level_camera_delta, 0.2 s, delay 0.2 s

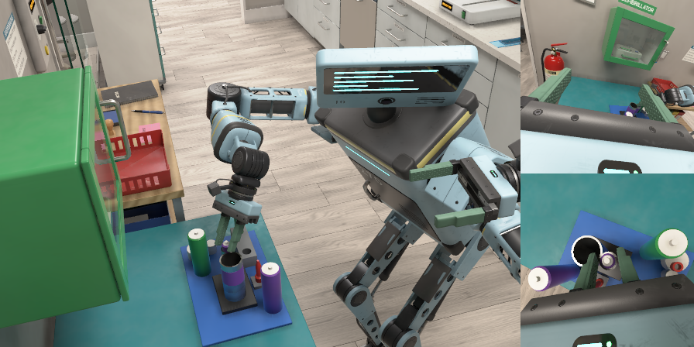R -143 882 989, -35 83 -43, -77 1 64, 32. L 243 556 714, -99 7 -11, -11 -4 99, 110. Base. Camera 1039, -4 57 82, 100 7 0

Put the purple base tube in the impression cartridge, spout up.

R500492500 L500500500 B500500500
